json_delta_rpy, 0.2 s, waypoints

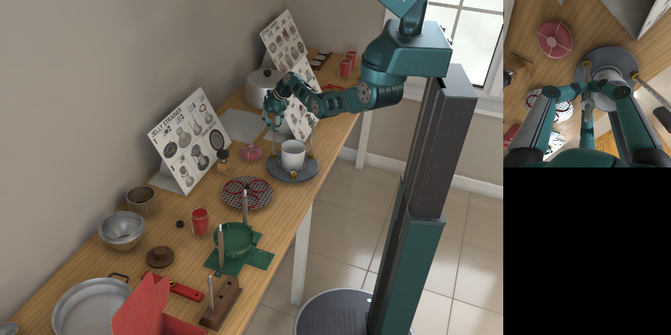R 401 -491 977, -1 0 -100, -98 19 1, 5, tips 0 -9 152, 9 5 152, -11 6 152. Base. Camera 328 1305 2144, 7 -79 -61, -100 -10 0

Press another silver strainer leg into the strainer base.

{"arm": {"position": {"x": -0.1, "y": 0.8, "z": -0.1}, "grip": 0.00, "thumb": {"thumb_x": 0.0, "thumb_y": 2.5, "thumb_z": -1.5}, "index": {"index_x": -3.5, "index_y": -2.5, "index_z": -2.0}, "middle": {"middle_x": 3.5, "middle_y": -2.5, "middle_z": -2.0}}, "base": {"forward": 0.2, "left": 0.0, "turn_left": 0.0}}
